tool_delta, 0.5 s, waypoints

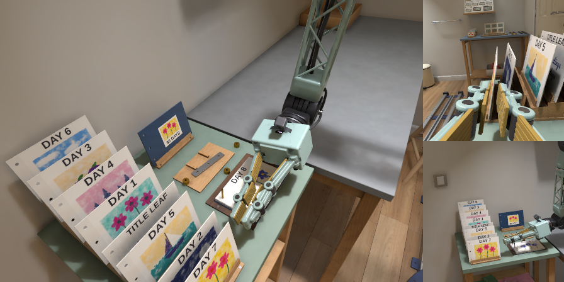R 35 477 310, -53 20 -82, -80 21 57, 13. Base. Camera 574, -5 66 75, 100 7 0

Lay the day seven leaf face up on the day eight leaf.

R510501544500500500500 B500500500
